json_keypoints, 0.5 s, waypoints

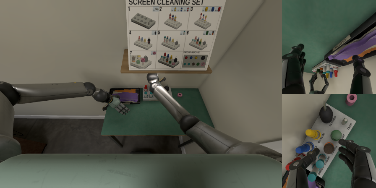R 643 -141 97, 20 -29 -94, -82 -57 0, 52, tips 0 -35 145, 23 34 146, 0 34 146, -23 34 146. L 517 150 94, 23 -39 -89, 85 52 -1, 126, tips 0 75 145, 23 -74 147, 0 -74 147, -23 -74 147. Base. Head 0 54. Camera 128 2 784, 58 0 -81, 0 -100 0
{"right": {"points": [618.8, -106.2, 209.4, 672.0, -120.5, 96.9, 613.2, -161.6, 97.2], "thumb": [0.0, -35.4, 145.2], "index": [23.0, 34.1, 146.5], "middle": [0.0, 34.0, 146.4], "ring": [-23.0, 34.0, 146.5]}, "left": {"points": [489.4, 197.5, 200.3, 579.7, 188.3, 93.0, 454.9, 112.3, 94.1], "thumb": [0.0, 75.4, 144.9], "index": [23.0, -73.8, 146.6], "middle": [0.0, -73.8, 146.8], "ring": [-23.0, -73.9, 146.7]}, "base": [0.0, 0.0, 0.000], "head": [0.001, 0.948]}

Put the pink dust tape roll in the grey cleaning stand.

{"right": {"points": [615.8, -253.6, 214.0, 665.5, -254.7, 98.9, 611.8, -303.9, 99.2], "thumb": [0.0, -36.1, 145.3], "index": [23.0, 34.6, 146.5], "middle": [0.0, 34.5, 146.4], "ring": [-23.0, 34.5, 146.5]}, "left": {"points": [489.5, 197.1, 200.4, 579.7, 188.0, 93.1, 454.9, 112.0, 94.1], "thumb": [0.0, 75.0, 145.2], "middle": [0.0, -73.2, 147.2], "ring": [-23.0, -74.0, 146.8]}, "base": [-0.1, 0.0, 0.000]}
